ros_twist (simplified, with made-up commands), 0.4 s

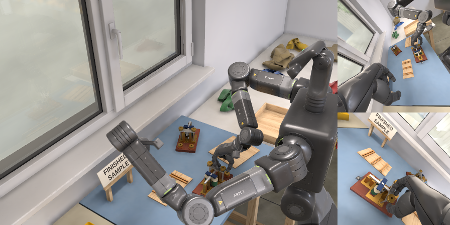R 302 12 99, 1 -1 -100, 100 -5 1, 30, tips 15 24 124, 23 70 125, 4 68 125, -10 40 66, -21 39 60. L 449 382 343, 0 -1 -100, -26 97 -1, 17, tips 15 -24 124, 15 -69 126, 7 -43 74, -10 -40 66, -21 -40 59. Base. Camera -119 1156 1167, 43 -72 -54, -87 -49 -4

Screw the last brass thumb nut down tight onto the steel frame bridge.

right_twist: {linear: {x: 0.000, y: -0.002, z: -0.002}, angular: {x: -0.01, y: 0.02, z: 2.08}}
right_gripper: {position: 0.031}
right_thumb: {thumb_x: 0.000, thumb_y: 0.000, thumb_z: 0.000}
right_index: {index_x: 0.000, index_y: -0.003, index_z: 0.000}
right_middle: {middle_x: 0.003, middle_y: 0.003, middle_z: -0.001}
right_ring: {ring_x: 0.000, ring_y: 0.000, ring_z: 0.000}
right_little: {little_x: 0.000, little_y: 0.000, little_z: 0.000}
left_twist: {linear: {x: 0.001, y: -0.004, z: 0.001}, angular: {x: 0.00, y: 0.00, z: 0.00}}
left_gripper: {position: 0.017}
left_thumb: {thumb_x: 0.000, thumb_y: 0.000, thumb_z: 0.000}
left_index: {index_x: 0.000, index_y: 0.000, index_z: 0.000}
left_middle: {middle_x: 0.000, middle_y: 0.000, middle_z: 0.000}
left_ring: {ring_x: 0.000, ring_y: 0.000, ring_z: 0.000}
left_little: {little_x: 0.000, little_y: 0.000, little_z: 0.000}
cmd_vel: {linear: {x: 0.000, y: 0.001}, angular: {z: 0.002}}
